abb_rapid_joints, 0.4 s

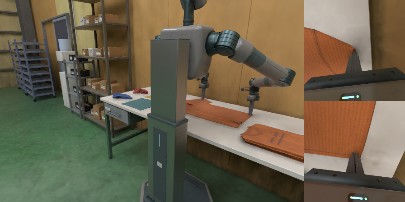R joints 58 34 -82 80 -114 75 -45, 636 -242 815, 0 0 -100, 100 2 0, 1. L joints 70 20 -99 41 89 -65 -66, 753 269 814, 0 0 -100, 100 2 0, 0. Torso joints 851. Base. Camera -895 -688 1356, 65 70 -30, 73 -69 -1
T_ROB_R: MoveAbsJ [58.3,34.4,-82.3,79.5,-114.3,75.2,-44.7], vmax, fine, tool0;
T_ROB_R: g_MoveTo 1.3;
T_ROB_L: MoveAbsJ [69.7,20.1,-99.1,40.9,89.5,-65.1,-66.3], vmax, fine, tool0;
T_ROB_L: g_MoveTo 0.0;
Set_torso [850.6];
Set_base [0.0,0.0,0.0];

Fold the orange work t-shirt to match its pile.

T_ROB_R: MoveAbsJ [58.4,34.4,-82.3,79.7,-114.2,75.4,-44.6], vmax, fine, tool0;
T_ROB_R: g_MoveTo 5.4;
T_ROB_L: MoveAbsJ [70.0,20.9,-99.3,42.5,89.2,-65.3,-65.4], vmax, fine, tool0;
Set_base [-0.2,0.0,0.0];
